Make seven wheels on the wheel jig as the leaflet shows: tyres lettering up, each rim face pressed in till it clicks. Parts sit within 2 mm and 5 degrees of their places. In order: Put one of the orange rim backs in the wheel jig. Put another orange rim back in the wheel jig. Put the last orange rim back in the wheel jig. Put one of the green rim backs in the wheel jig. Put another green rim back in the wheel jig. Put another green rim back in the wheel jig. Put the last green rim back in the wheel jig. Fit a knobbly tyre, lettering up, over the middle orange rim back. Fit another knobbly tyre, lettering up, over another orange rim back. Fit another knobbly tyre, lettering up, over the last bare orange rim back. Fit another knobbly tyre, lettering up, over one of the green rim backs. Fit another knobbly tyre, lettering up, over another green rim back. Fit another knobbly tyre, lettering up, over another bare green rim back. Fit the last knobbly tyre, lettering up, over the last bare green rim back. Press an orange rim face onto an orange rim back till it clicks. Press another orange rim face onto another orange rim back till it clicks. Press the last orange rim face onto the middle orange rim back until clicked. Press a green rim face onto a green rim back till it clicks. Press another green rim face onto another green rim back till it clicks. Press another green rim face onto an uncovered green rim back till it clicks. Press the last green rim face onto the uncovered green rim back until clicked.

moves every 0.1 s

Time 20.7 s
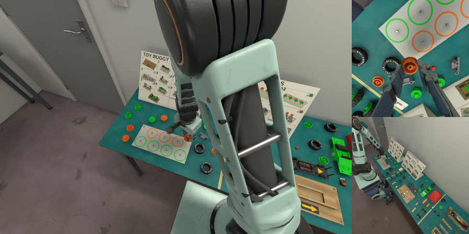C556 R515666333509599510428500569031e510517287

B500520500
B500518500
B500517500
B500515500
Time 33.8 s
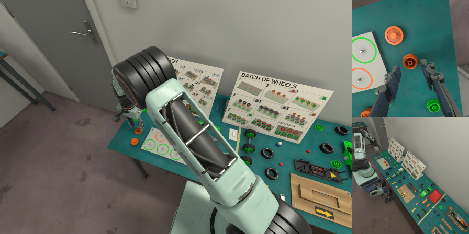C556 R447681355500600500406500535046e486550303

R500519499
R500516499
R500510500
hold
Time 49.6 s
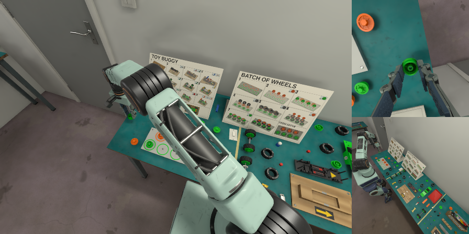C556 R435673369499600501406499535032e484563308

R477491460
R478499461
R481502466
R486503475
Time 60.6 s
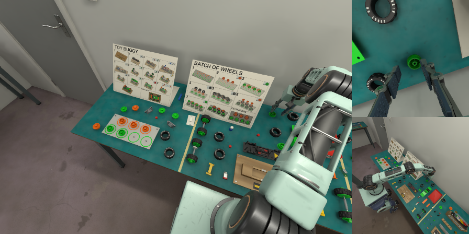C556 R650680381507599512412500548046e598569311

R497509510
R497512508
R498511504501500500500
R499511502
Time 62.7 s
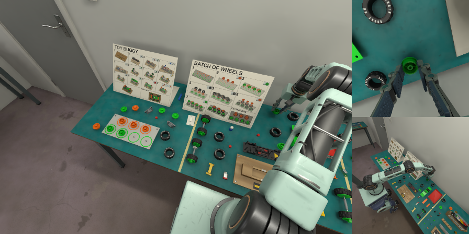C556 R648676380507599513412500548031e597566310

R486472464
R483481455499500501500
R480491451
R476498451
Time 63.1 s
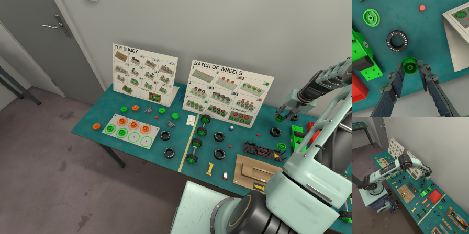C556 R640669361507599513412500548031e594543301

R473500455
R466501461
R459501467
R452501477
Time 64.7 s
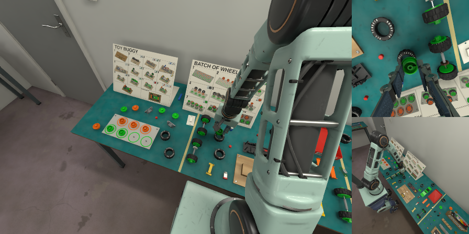C556 R553668342507599513412500548031e543518299

R445500500
R445501501
R446501501
R445500501
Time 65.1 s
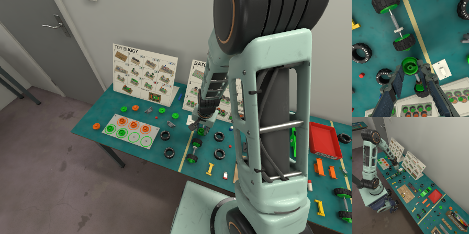C556 R529669343507599513412500548031e524519298

R445499500
R446500500
R445500500
R445500501
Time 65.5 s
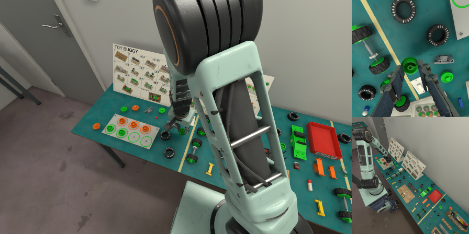C556 R506668343507599513412500548031e508521293

R446500500500500501500
R446500500
R446500500
R446500500
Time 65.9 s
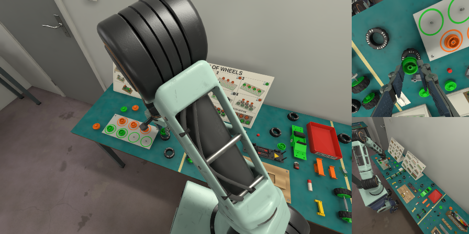C556 R482669343507599512412500548031e494526288

R447500500
R446500500
R447501501
R447505501
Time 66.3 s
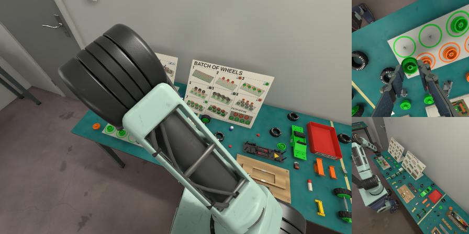C556 R458669344507599512412500548031e483533283

R449510500
R460517500
R471522500
R485520501
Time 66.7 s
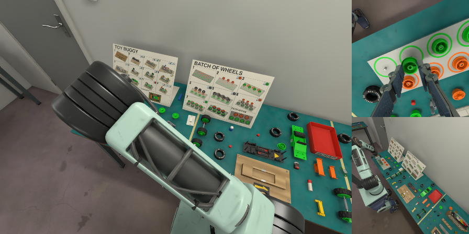C556 R443677343507599512412500548031e474544283

R494514500
R499507500
hold
hold
hold
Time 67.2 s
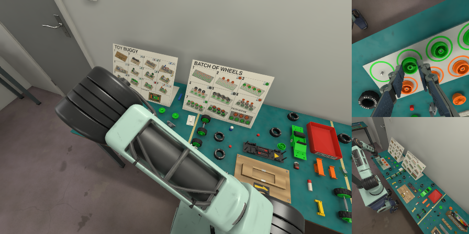C556 R442680344506599513412499548031e472547284

R500502500
R500505500
R500507500
R500508500
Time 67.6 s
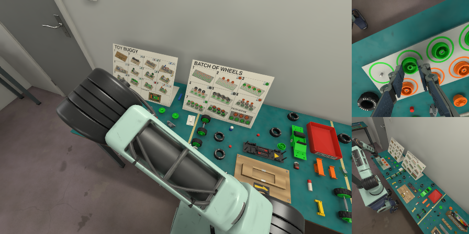C556 R442681344506599513412499548031e472548284

R500509500
R500508500
R500505500
hold
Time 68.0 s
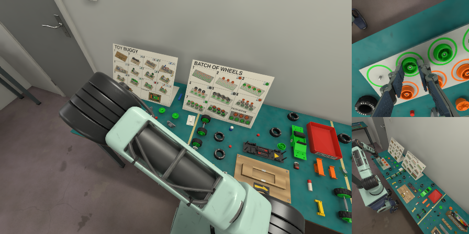C556 R442684344506599513412499548031e471550285

hold
R500501500499500499514
hold
R500501500500500500500
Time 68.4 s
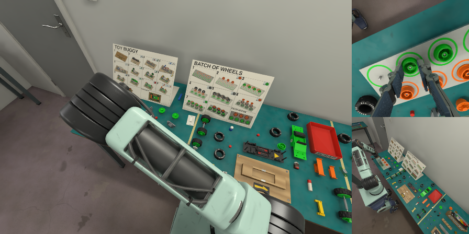C556 R442685343507599512412500548037e471551285

hold
hold
hold
R500496500
R500490500
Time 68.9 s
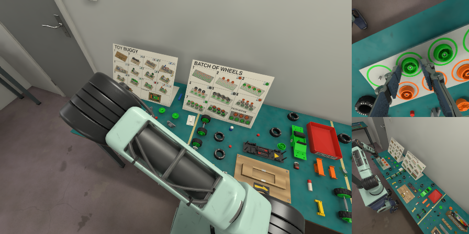C556 R442684343507599512412500548046e471550285

R504481500500501500500
R510472499500504500500
R522470498500505500500
R537474497500506500500
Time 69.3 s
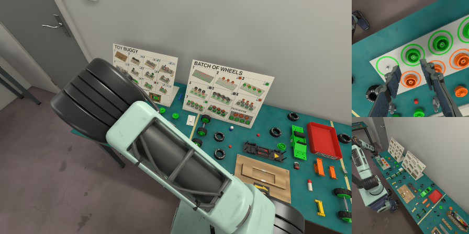C556 R447673343507599513414499552046e475541282

R549483497499506499500
R554492496499506499500
R554498496499505500500
R555499496500505500500
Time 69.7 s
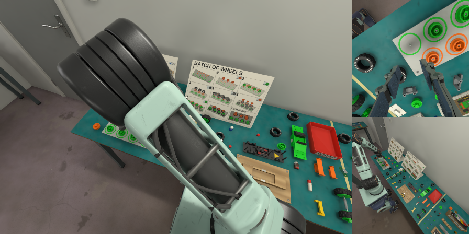C556 R469669341507599511419499559046e486530283

R555500496500506499500
R555501495500506499500
R555501496499505499500
R555500496499506499500
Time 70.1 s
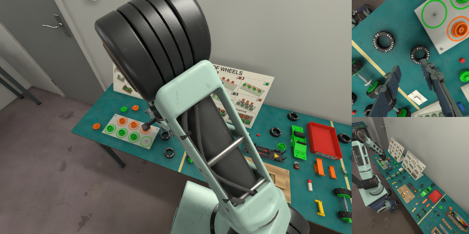C556 R493669339509599511424500565046e496524287

R555500496500506499500
R555500496500505499500
R556500496500506500500
R555500496500506500500
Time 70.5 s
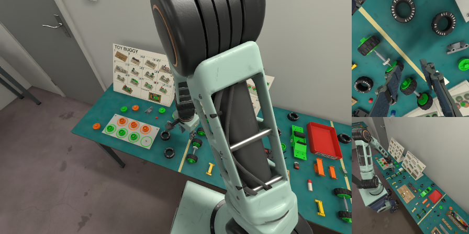C556 R518668338509599510430499572046e509520292

R554500496500505499500
R555500496499505499500
R556500496499506499500
R556500496500506499500
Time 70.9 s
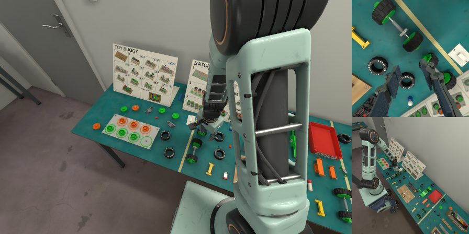C556 R542668336510599508436500577046e524518296

R555500495500506500500
R555500495500506500500
R557500496500505499500
R555500496500505499500
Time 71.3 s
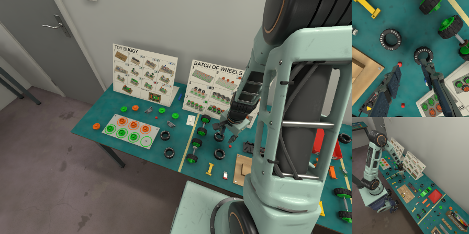C556 R566668334511599508443500582046e542518299

R555500495500506499500
R555500496500506499500
R555500496500505499500
R555500495500505500500
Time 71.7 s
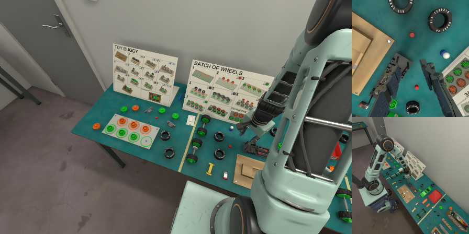C556 R590669332512599506450500587046e558519298

R555499495500506500500
R555500495500506499500
R555500496500505499500
R555500496500505499500
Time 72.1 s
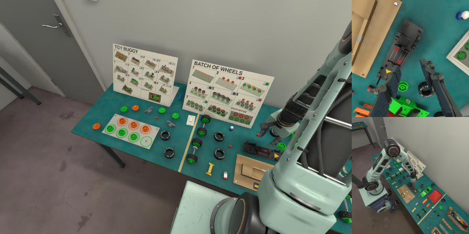C556 R614669330512599505457501590046e572523297

R555502496500506499500
R553507496500506500500
R547514496500505500500
R536520497501505499500
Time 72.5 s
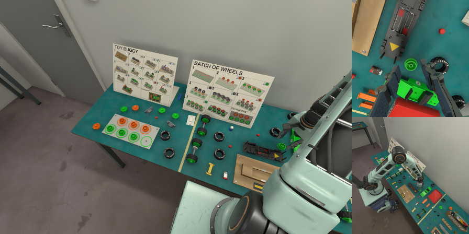C556 R637672328512599504465501594046e585531297

R522521498501505499500
R510517499500505499500
R503511500
hold
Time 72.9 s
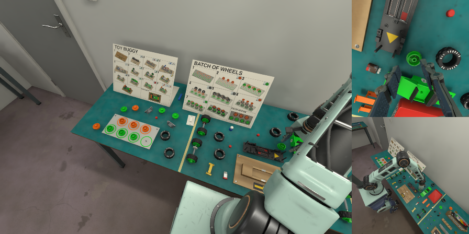C556 R643679327513599503471501596046e590538299

hold
hold
hold
R498505505
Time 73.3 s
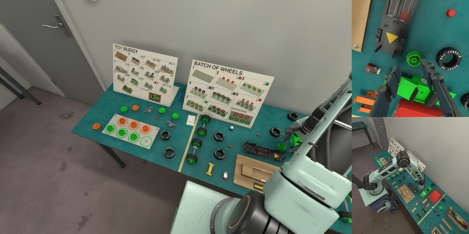C556 R643680327513599503471501596046e590538299

R497510508501501500500
R498511507
R500510503
R500510502
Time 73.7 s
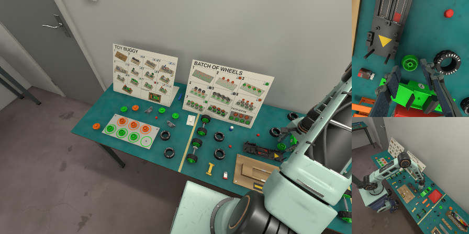C556 R642684330513599504472500596046e591541301

R499511501
R499508500
hold
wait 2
R500500500500500500478
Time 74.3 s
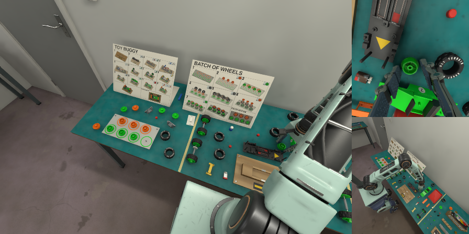C556 R642687330513599504472500596046e592543302

hold
hold
hold
hold
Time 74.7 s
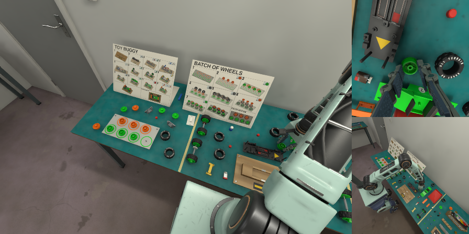C556 R642687330513599504472500596032e592543302

hold
R500496500
R500490500500499500500
R500480500500498500500
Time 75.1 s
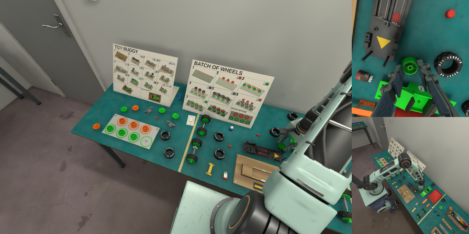C556 R642685330513599504471500596031e591542301

R499469499500497500500
R489465500500496500500
R473467501500495500500
R459477502500495500500
